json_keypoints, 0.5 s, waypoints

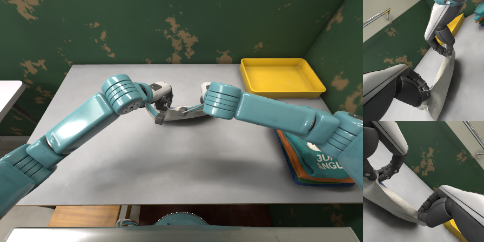R 510 -84 95, 14 -4 -99, 99 -6 14, 0, tips 13 43 122, 18 55 125, 4 54 124. L 508 56 95, 13 -7 -99, -89 44 -14, 0, tips 17 -42 122, 21 -56 124, 4 -55 124. Base. Head 0 56. Camera 154 0 532, 56 0 -83, 0 -100 0
{"right": {"points": [493.4, -79.1, 214.1, 500.1, -83.2, 94.0, 519.9, -84.3, 96.8], "thumb": [12.8, 42.7, 122.4], "index": [18.0, 54.9, 124.6], "middle": [3.6, 54.0, 124.4]}, "left": {"points": [492.6, 64.7, 214.0, 498.8, 60.7, 93.8, 516.6, 52.0, 96.7], "thumb": [16.8, -41.9, 122.4], "index": [21.1, -55.8, 124.1], "middle": [4.1, -55.2, 123.6]}, "base": [0.0, 0.0, 0.000], "head": [0.000, 0.980]}

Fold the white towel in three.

{"right": {"points": [520.7, -77.0, 242.2, 530.8, -83.2, 122.3, 550.5, -83.6, 125.7], "thumb": [18.6, 64.0, 112.6], "index": [19.5, 38.4, 117.5], "middle": [4.1, 46.8, 120.8]}, "left": {"points": [519.1, 66.3, 241.7, 528.6, 60.4, 121.8, 546.6, 52.3, 125.3], "thumb": [18.6, -62.2, 113.1], "index": [19.7, -42.2, 118.6], "middle": [4.4, -49.4, 120.8]}, "base": [0.1, 0.0, 0.000], "head": [0.001, 0.978]}
